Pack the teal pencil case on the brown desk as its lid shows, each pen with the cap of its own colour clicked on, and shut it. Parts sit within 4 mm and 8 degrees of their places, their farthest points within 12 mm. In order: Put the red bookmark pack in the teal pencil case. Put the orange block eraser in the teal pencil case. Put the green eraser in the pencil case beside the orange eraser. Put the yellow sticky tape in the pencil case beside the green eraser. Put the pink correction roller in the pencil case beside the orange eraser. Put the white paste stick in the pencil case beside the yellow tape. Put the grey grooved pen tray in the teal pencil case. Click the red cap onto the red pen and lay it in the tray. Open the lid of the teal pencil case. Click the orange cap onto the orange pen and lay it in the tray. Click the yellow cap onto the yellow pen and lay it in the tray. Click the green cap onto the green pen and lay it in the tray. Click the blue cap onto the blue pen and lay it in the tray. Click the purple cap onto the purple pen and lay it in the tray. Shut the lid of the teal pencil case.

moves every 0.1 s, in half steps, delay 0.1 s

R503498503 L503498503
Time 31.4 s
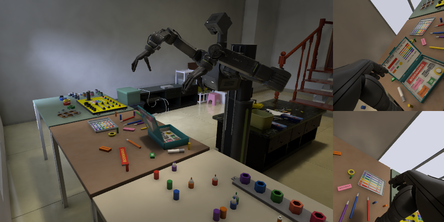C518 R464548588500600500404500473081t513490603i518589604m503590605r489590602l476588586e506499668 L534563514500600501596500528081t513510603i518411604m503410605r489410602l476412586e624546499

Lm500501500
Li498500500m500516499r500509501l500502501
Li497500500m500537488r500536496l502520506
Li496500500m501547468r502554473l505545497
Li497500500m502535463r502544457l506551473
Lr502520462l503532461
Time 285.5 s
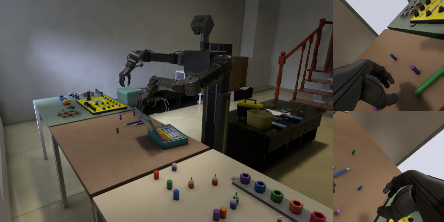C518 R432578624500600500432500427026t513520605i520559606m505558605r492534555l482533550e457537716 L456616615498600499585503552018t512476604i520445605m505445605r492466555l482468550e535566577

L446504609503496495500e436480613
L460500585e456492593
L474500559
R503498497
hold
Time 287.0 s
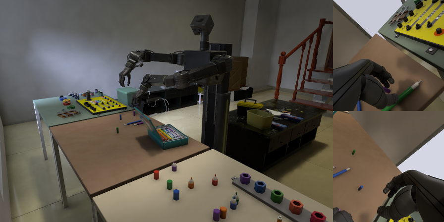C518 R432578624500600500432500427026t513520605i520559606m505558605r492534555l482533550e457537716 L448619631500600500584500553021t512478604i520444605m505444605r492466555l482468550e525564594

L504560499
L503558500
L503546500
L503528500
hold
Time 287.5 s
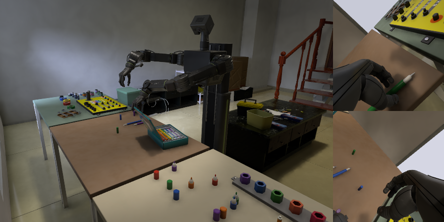C518 R432578624500600500432500427026t513520605i520559606m505558605r492534555l482533550e457537716 L448628631501600500585499553022t512478604i520443605m505443605r492466555l482468550e527569597

hold
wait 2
Rt500503500i500497500m500498500 Lt500497500i500502500m500502500
Rt500507498i500496499m500498499 L504500499t500495500i500504500m500505500
Rt500502500i500498500m500498500 Li500504500
Lt500496500i500505500m500505500
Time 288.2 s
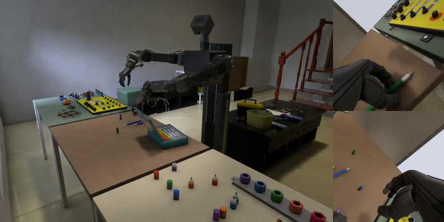C518 R432578624500600500432500427020t513524604i520556605m505557605r492534555l482533550e457537716 L448629631501600501585499553016t512475604i520446605m505446605r492466555l482468550e527570597

Rt500498500 L502500499t500496500i500505500m500505500
Lt500496500i500505500m500505500
Lt500495500i500505500m500505500
Lt500499500i500505500m500499500
Lt501493498i499502499m500502499
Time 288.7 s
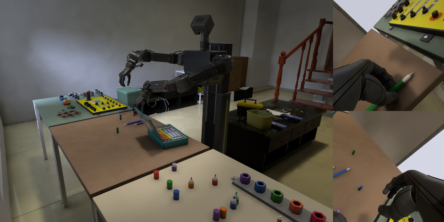C518 R432578624500600500432500427021t513523604i520557606m505556605r492534555l482533550e457537716 L448629631501600501585499553009t512473605i520452606m506452606r492466555l482468550e527570597

Lt501487496i499504498m499505497r500500498l500499498
L503498500t502482494i498506497m499508497l501500498
L503482500t502484494r500500497l501499498
L503464500t502484494i498508497l501499498
L506440495m500508496r500500498e496470480
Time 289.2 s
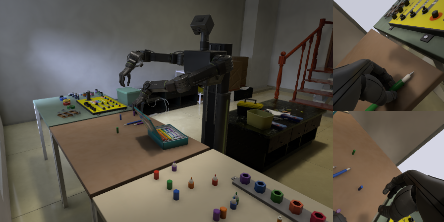C518 R431578624500600500432500427021t513522604i520557606m505556605r492534555l482533550e457537716 L448627631501600501585499553007t513471604i520451605m505452606r492466552l482466547e527569597

R504500499 L514426480498502501500r500500498l500500498e500462460
R507508486498502501500 L535430446e519460421
R509522471498506501500 L556444409500504500500t501485495r500500498l500500498e538454385
R515544444500510500500 L576462379500506500500e554434364
R520564419501512502500 L587474359r500499498l500499498e567414360
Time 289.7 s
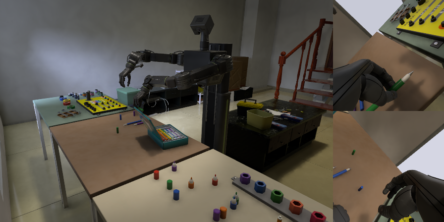C518 R432580621500600499431500428021t513522604i520557606m505556605r492534555l482533550e456538712 L453616623500600500585500552007t513471604i520452605m506452605r492466550l482466545e531561581

R528582397501516502500 L595484350e585416363
R531596383500518500500 L598488344502502499500e603440372
R534602373498520501500 L601492344502504499500r500499499l500499499e618462383
R534604371498520501500 L599494346e630474393
R532600378498518501500 L599496346e634482408
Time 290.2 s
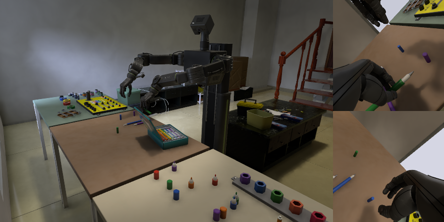C518 R437597601501600500423501436021t513522604i520557606m505556605r492534555l482533550e457545689 L470613594499600500587501550007t512471605i520452605m506452605r492465548l482465543e550549556

R529590390498518501500 L598498344499502498500e641492421
R525570415498514501500 L597498346499502498500e644494434
R519550439498510501500 L596498348499504498500e643492448
R511528464 L596498348e636486462
L595498350e632486473
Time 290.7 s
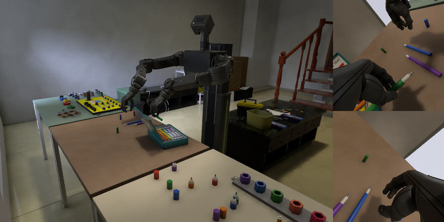C518 R441612582501600500417501444021t513522604i520557606m505556605r492534555l482533550e463553670 L489613563500600500588500548007t512471605i520452605m506452605r492465548l482465542e579547543

R502504496498502501500 L595496350500502500500e623486484
L592496352500502500500e614484491
L587494362499502498500
L576492377
L563492401499502498500
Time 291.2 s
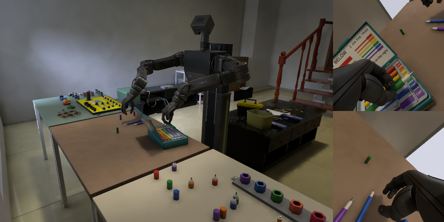C518 R442613581500600500417500445021t513522604i520557606m505556605r492534555l482533550e464554669 L507613534500600501589500546007t512471605i520452605m506452605r492465548l482465542e601544541

L545492427
L529494457
hold
hold
hold
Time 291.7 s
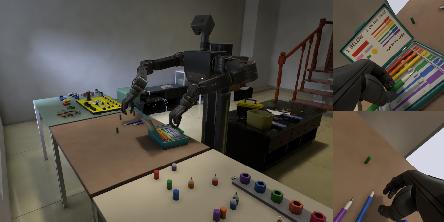C518 R442613581500600500417500445021t513522604i520557606m505556605r492534555l482533550e464554669 L514612522500600500589500546007t512471605i520452605m506452605r492465548l482465542e606544541

R501498502 L501498502
hold
B501500501
B507497507
B519491518
B532485531
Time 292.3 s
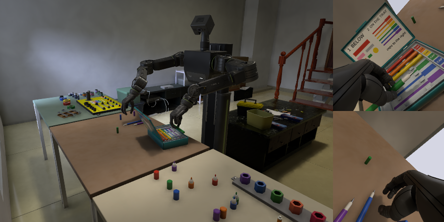C518 R442612578500600500417499444021t513522604i520557606m505556605r492534555l482533550e461554665 L515612521500600500588500547007t512471605i520452605m506452605r492465548l482465542e605544541

L493502501500502500500 B542481541
B548479546
B548479546
B542482541
B531486531
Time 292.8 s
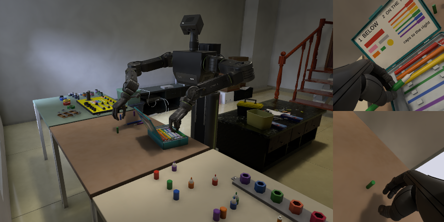C518 R432614552500600500427500432021t513522604i520557606m505556605r492534555l482533550e439554641 L513612506500600500581500559007t512471605i520452605m506452605r492465548l482465542e601544540

B518492518
Lt500485495i499508497r499499499
hold
hold
hold
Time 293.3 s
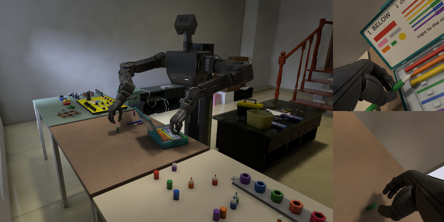C518 R432612545500600500430500429021t513522604i520557606m505556605r492534555l482533550e435554636 L515612503500600500578500563007t512471605i520452605m506452605r491464547l482465542e601544540

hold
hold
hold
hold
R503512503
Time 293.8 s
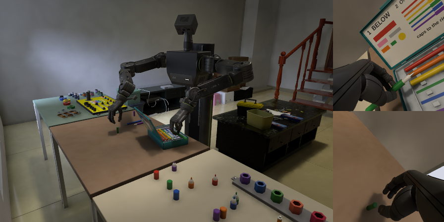C518 R431613544500600500430500429021t513522604i520557606m505556605r492534555l482533550e435554636 L514612502500600500578500563007t512471605i520452605m506452605r491464547l482465542e601544540

R503530503500498500500
R503550503
R503560503
R503556503
R501546504 L500498503
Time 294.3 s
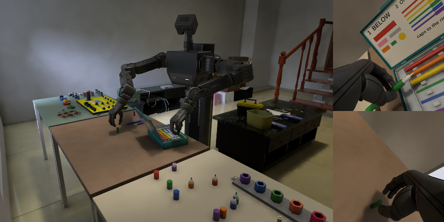C518 R432621544500600500430500428021t513522604i520557606m505556605r492534555l482533550e436559635 L514612502500600500578500563007t512471605i520452605m506452605r491464547l482465542e600544540

R500528503
R500516503
hold
hold
hold
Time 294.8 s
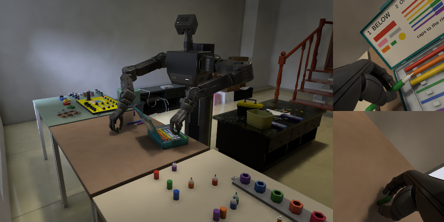C518 R432625544500600500430500428021t513522604i520557606m505556605r492534555l482533550e437561634 L514612502500600500578500563007t512471605i520452605m506452605r491464547l482465542e600544540

hold
Rt500504500i500493500m500495500 Lt502484495i499507498
hold
Rt500504501i500493500m500495500
Rt500504500i500493499m500495500
Rt500504500i500493500m500495500
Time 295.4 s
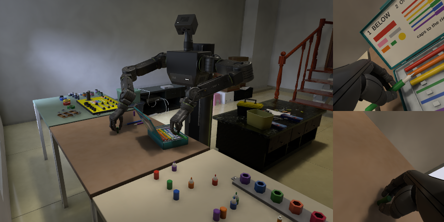C518 R432625544500600500430500428010t513527605i520548606m505550606r492534555l482533550e437561634 L514612502500600500578500563007t512471605i521452606m506452605r491464547l482465542e600544540

Rt500506500i500494500m500495500
Rt500501500i499499499m500494500
Rt500503499i499498498m500498499
Rt501508497i499494498m500498498r500500499
Rt502512496r500500497l501500498
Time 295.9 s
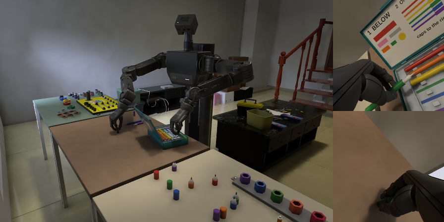C518 R432625544500600500430500428005t512527605i520543606m505545605r492534555l482533550e437561634 L514612502500600500578500563007t512471605i521452606m506452605r491464547l482465542e600544540

Rm500498499 L495496510503498503500
Rt502510497l501500498 L486496520509494508500
Rr500500498l500500498 L469490540520488517500
L447484564532480528500
L427474587541474539500
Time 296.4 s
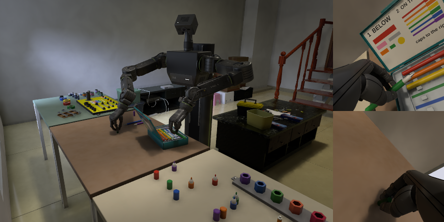C518 R432625544500600500430500428004t512528605i521542606m505546605r492534551l482533547e437561634 L510611507492599508575500567007t512471605i521452606m506452605r491464547l482465542e600544540

Rm500496498r500500498l500500498 L411464605546470547500
R500488503 L403456618549468553500
R500470503 L400452626548468556500e480530496
R501444504500496500500 L397450628545468559500e475542495
R505418506500490500500t503510497r499501499l500501499 L397452631544466563500e466564497
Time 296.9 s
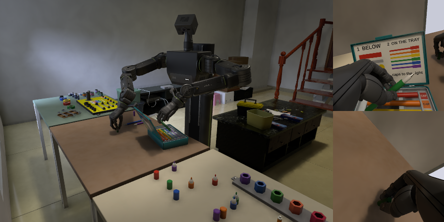C518 R432622544500600500431500428004t512528605i521542606m506546605r492534550l482533545e436559635 L491603529456584531559501581007t512471605i521452606m506452605r491464547l482465542e597549539

R522394516500480500500e470440523 L397458631542466567500
R546372532500472500500e462428538 L398466630541464573500
R570360548500468500500 L404478622538462578500t503484494i498508497
R588358562500466500500 L414494614535462581500
R598366568502464499500 L429518595531462582500e448726621
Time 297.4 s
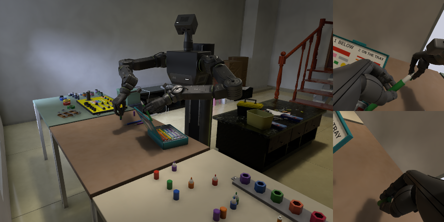C518 R440599550499600499444499417004t512528605i521542606m506546605r491535549l482534544e429547642 L469597554418546533538501592007t513471605i521452606m506452605r491464547l482465542e587573543

R604376572502462499500e478416542 L446544573527462580500e465742680
R600408570502460499500e486424536 L470568545522464568500e483720716
R589452561502458499500e489450530 L489580520515470551500e494670714
R566498546502464499500 L502582509508480530500e498614681
R538530526 L505576503e497572640
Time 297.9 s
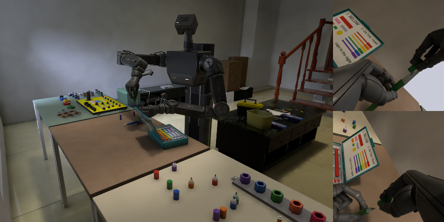C518 R458583562499600499467499406004t512528605i521543606m506546605r491535549l482534544e426535649 L461605563402502519519500598007t513471605i521452606m506452605r491464547l482465542e582610577

R515538511502488499500 L504560502e494542597
R505528503 L503536500
hold
hold
hold
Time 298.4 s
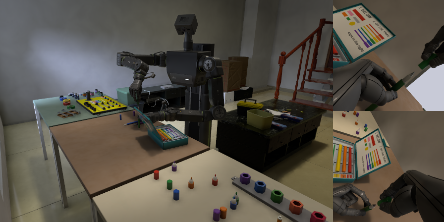C518 R460588563500600500472500404004t512528605i521543606m506546605r491535549l482534544e425538650 L462612563401500517517500599007t513471605i521452606m506452605r491464547l482465542e582616589

L501498502500498500500
hold
hold
hold
R503510500504500502500 L500500503501500502500
R503520500508500501500 L501502504e496504514
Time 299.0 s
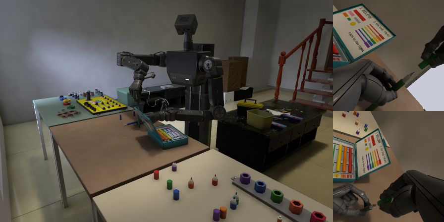C518 R460588563500600500472500404004t512528605i521543606m506546605r491535549l482534544e425538649 L462612563401500516516500599007t513471605i521452606m506452605r491464547l482465542e582616590

R503528500508500501500 Le496504514
R503530500t504510497i499498499r500501499l500501500
R501528502
R501528502
R501526502
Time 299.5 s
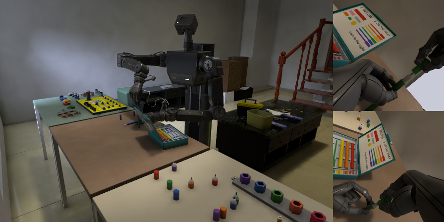C518 R460593563500600504472504404004t514528605i521543606m506546605r491536548l482535544e426540648 L462613563401500516516499599007t513471605i521452606m506452605r491464547l482465542e582616591

R501524502
R501522502t500509497m499498499
R501518502t500508498r500500501 Lt501485495
Rl501499501
hold
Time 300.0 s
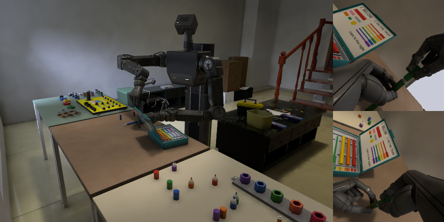C518 R460598563500600504472504404004t513528605i521543606m505545605r491536548l482535544e426543647 L462613563401500516516499599007t513471605i520452606m506452605r491464547l482465542e582616591

Rr500499501
R501500502
hold
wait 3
Rt500509498i499499500m501499500 L500500503
hold
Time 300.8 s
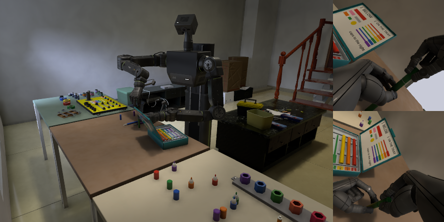C518 R460598563500600504472504404004t513527605i520542606m505545605r491535550l482534545e426543647 L462613563401500516516499599007t513471605i520452606m506452605r491464547l482465542e582616591

hold
hold
Rt500506498
Rt500502500i500499500m500499500
Rt500499500i500501500m500501500 L501498502
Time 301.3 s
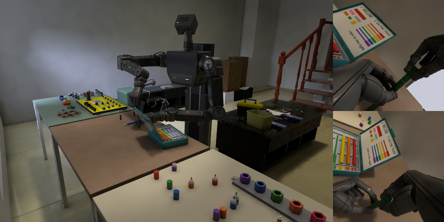C518 R460598563500600504472504404005t513528605i520544606m506547606r491535550l482534545e426543647 L462613563401499516516499599007t513471605i520452606m506452605r491464547l482465542e581616592

Rt500499500
Rt500498500i500503501m500502500
Rt500498500i500504501m500503500
Rt501495499i500509500m500506500r500500501l500500501
Rt500491499i500515499m500510499r500500502l500499503
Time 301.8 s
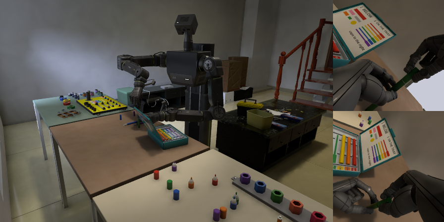C518 R460598563500600504472504404010t512525605i520546607m506549606r491535550l482534545e426543647 L462613563401499516516499599007t512471605i520452606m506452605r491464547l482465542e581616592

Rt500494499i500513499l500499503
Rt500498500i500508499m500505500r500500502l500499503
Rt500501500
Rr500500502
R501496502t500501500l501500501
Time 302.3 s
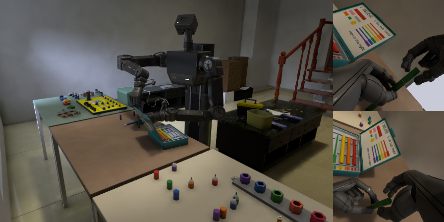C518 R460598563500600504472504404027t512519604i520559605m506559605r492534553l482533549e426543647 L462613563401500516516499599007t512471605i520452606m506452605r491464547l482465542e581616592

R501484502i500499500r500500502
R500470500
R499458496
R498454491r500499501
R496464483499500498500
R493478477
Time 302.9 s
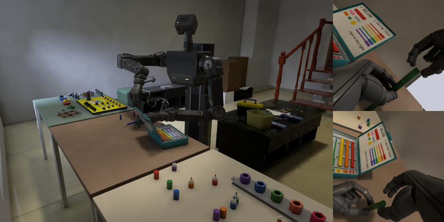C518 R460593562500600504472504404026t513520604i520558605m506559605r492534555l482533550e426540647 L462613563401499516516499599007t512471605i520452606m506452605r491464547l482465542e581616592

R493494480
R497506487497500500500
R499514496e502506496 Lt502485495i498509496m499507497
R500518500e500504500
R500518500
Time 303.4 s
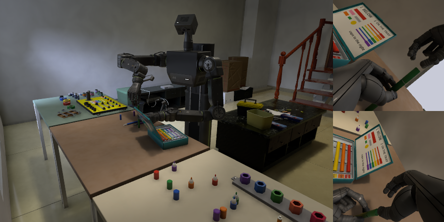C518 R459592559500600503472503404026t513520604i520558605m506559605r492534555l482533550e427540646 L462613563401499516516499599007t512472605i520453605m505452605r491464547l482465542e581616592

R501518502
R501518502
R500522503
R500522503
R498522501
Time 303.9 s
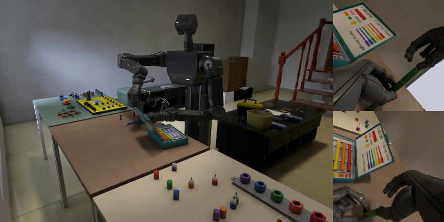C518 R459594559500600502472502404026t513519604i520558605m506559605r492534555l482533550e427541645 L462613563401500516516499599007t512471605i520452605m505452606r491464547l482465542e581616592

R498520501500500500500
Rt500501501
hold
hold
R500504503
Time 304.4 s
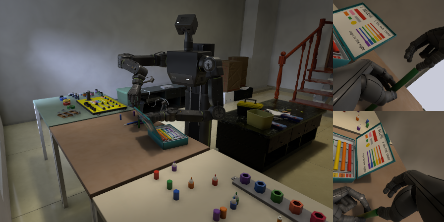C518 R459594559501600503472503404026t512520604i520558605m506559605r492534555l482533550e427541645 L462613563401500516516499599007t512471605i520452605m505452606r491464547l482465542e581616592

R500488503
R501464502
R501438502t500501500 L501494502
R495418507498506501500 L503478503e499498493
R479416515498510501500t500500499 L503458503499502498500e500494482
R446432533498516501500t500499500 L504436499483512493500e510478441
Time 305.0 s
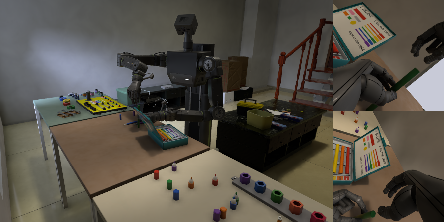C518 R458585559501600503471503404025t512521605i520558605m506559605r492534555l482533550e427536647 L462611563401499516516499599007t512472605i520453605m505452606r491464547l482465542e582616591

R412452552497518500500t500499500 L508422491466522485500e521450387
R384474568497520500500 L524418476447532475500
R368490577498520501500e465502604 L543422461433538465500
R361498580498520501500e471504607 L565440444427538458500
R361502580498520501500e478504603 L582458430424536452500
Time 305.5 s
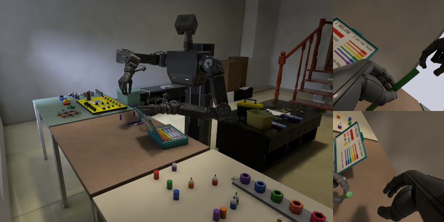C518 R439578569501600501459501409026t512520605i520558605m506559605r492534555l482533550e421534664 L465598560406519530534523591007t512472605i520453605m505452606r491464547l482465542e590599562

R372500576498518501500 L597480419426530448500
R387498568498516501500 L605496410426524445500
R412496554 L611512405428520441500
R435496541501508502500 L612526403430516437500
R463496524501506502500 L611540405434510433500
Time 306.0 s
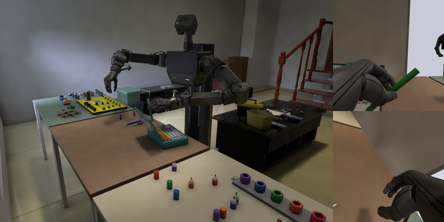C518 R416578582500600500450500414026t512520605i520558605m506559605r492534555l482533550e419535679 L484597545428565525562545564007t512472605i520453605m505452606r491464547l482465542e605563545

L604552413437506430500
R494498505 L586562428446502431500
L563568448455500433500t504485495e481446484
L538566470468500448500
L518556487480500464500
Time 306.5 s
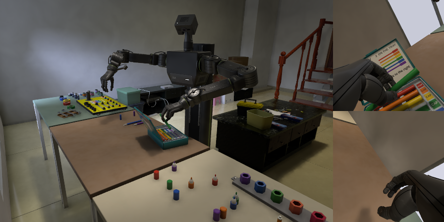C518 R413577584500600500448500415026t512520605i520558605m506559605r492534555l482533550e418535680 L502609529464593496582533547007t513472605i520453605m505452606r491464547l482465542e606548543

L507538496
L501520502
hold
Lt502484495
hold
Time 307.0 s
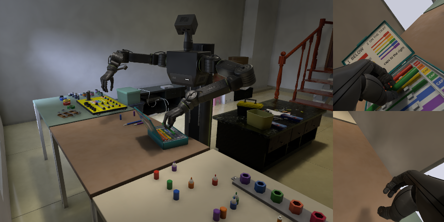C518 R413578584500600500448500415026t512520605i520558605m506559605r492534555l482533550e418535680 L504615527475596490585526545007t513472605i520452605m505452605r491464547l482465542e604549542

hold
L500512503499500498500
L500526503496500495500
L500534503
L501534502
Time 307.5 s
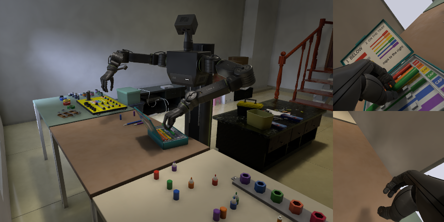C518 R413578584500600500448500415026t512520605i520558605m506559605r492534555l482533550e418535680 L504618527476597490586526545007t513472605i520453605m505452605r491464547l482465542e602550541

L501524502
hold
hold
hold
hold
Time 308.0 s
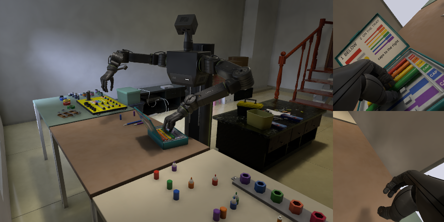C518 R413578584500600500448500415026t512520605i520558605m506559605r492534555l482533550e418535680 L504622527477597489586525545007t513472605i520453605m505452605r491464547l482465542e602552541

Rt500501500 Lt501488496i498507497m500505497
Rt501506499i500497500m499497499 Lt500496499i499502499m500502499
Rt500502500i500498500m500498500 Lt500501500i500499500m500499500
Rt500507498i500497499m500496499r500500499 Lt500501500i500499500m500499500
Rt500499500i500501500m500500501r500501500 Lt500501500i500498500m500498500
Ri500501500m500501500 Lt500502500i500498500m500497500
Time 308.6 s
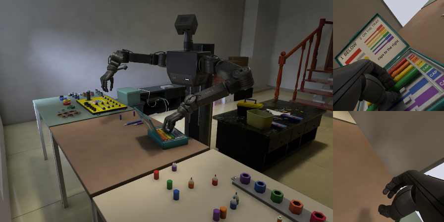C518 R413578584500600500448500415018t513525604i520555605m505556605r492534555l482533550e418535680 L504622527477597489586525545010t512474605i520451605m505451606r491464547l482465542e602552541

Rr500500501 Lt501504500i500495500m500495500r500501501l500501501
Lt500503499l501502502
Lt500501499r500502505l500501503
Lm500498500r500501503l501501505
R501500502500498500500 L500496500i500498501r500501506
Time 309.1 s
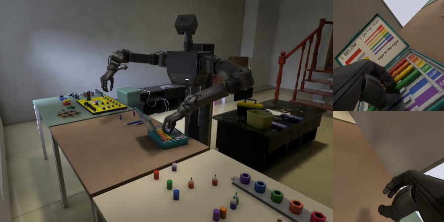C518 R413578584500600500448500415022t513523604i520557605m505557605r492534556l482533550e418535680 L504621527477597489586525545017t513477604i520447605m505446605r491466550l482466545e602552541

R507508499500490500500 L500484500l500500503
R516520497500480500500 L501466502
R528538492500464500500 L501442502500498497500r500500502l500500501
R539556487500448500500 L498422501503494495500
R551574483499434498500 L483398493505490488500
